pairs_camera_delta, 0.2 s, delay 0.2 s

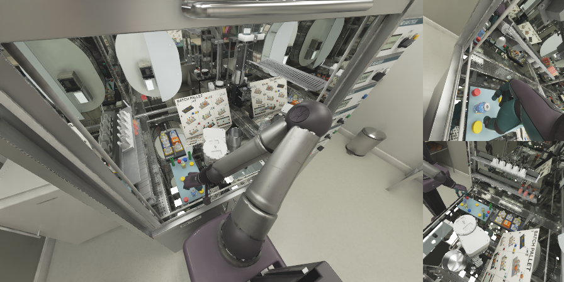R -93 248 730, 2 57 82, -100 -6 6, 25, tips 15 19 125, 15 74 126, 6 43 74, -10 40 66, -22 39 60. Base. Camera 784, 0 -70 -72

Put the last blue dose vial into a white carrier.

position x=-5 y=+15 z=+19 grip=-1 thumb thumb_x=+0 thumb_y=+0 thumb_z=+0 index index_x=+0 index_y=+0 index_z=+0 middle middle_x=+0 middle_y=+0 middle_z=+0 ring ring_x=+0 ring_y=+0 ring_z=+0 little little_x=+0 little_y=+0 little_z=+0 | base forward=+0 left=+0 turn_left=+0.0
